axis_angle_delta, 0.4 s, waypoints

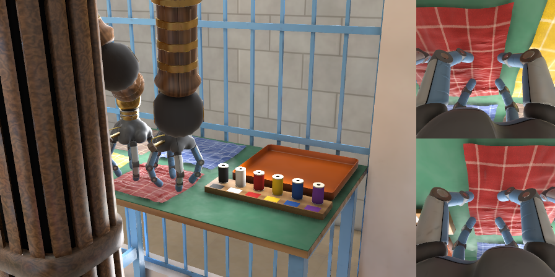R 463 65 4, 0 0 -100, 70 71 0, 80, tips 0 -50 179, 50 0 179, 0 50 179, -50 0 179. L 461 231 4, 0 0 -100, -72 70 0, 80, tips 0 50 179, 50 0 179, 0 -50 179, -49 0 179. Base. Camera -643 -750 618, 80 50 -33, 52 -85 -2

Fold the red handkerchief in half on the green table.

right position: 0.1 0.0 -0.7; gripper: 8.0; thumb: 0.0 -0.1 0.0; index: 0.0 0.0 0.0; middle: 0.0 0.0 0.0; ring: 0.0 0.0 0.0
left position: -0.1 0.0 -0.7; gripper: 8.1; thumb: 0.0 0.1 0.0; index: 0.0 0.0 0.0; middle: 0.0 0.0 0.0; ring: 0.0 0.0 0.0
base: 0.0 0.0 0.0
